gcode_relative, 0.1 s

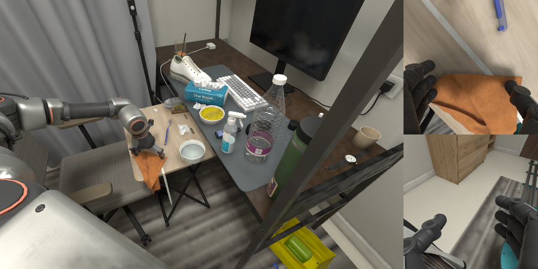R -77 -390 671, -90 16 -41, 11 98 14, 70, tips 0 -45 145, 23 43 146, 0 43 146, -23 43 146. L 483 491 667, 16 7 -98, 17 -98 -4, 98, tips 0 59 145, 23 -57 146, 0 -57 146, -23 -58 146. Base. Head 28 45. Camera 121 37 1313, 63 33 -71, 47 -88 0

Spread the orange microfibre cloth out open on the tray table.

T1 G91 G1 X0.0 Y0.0 Z0.0 A0.0 B0.0 C0.0 S69.7
T2 G91 G1 X-2.4 Y-4.1 Z0.1 A0.1 B0.0 C2.0 S99.6
T2 M100 (index) 0.0 -1.4 -0.1
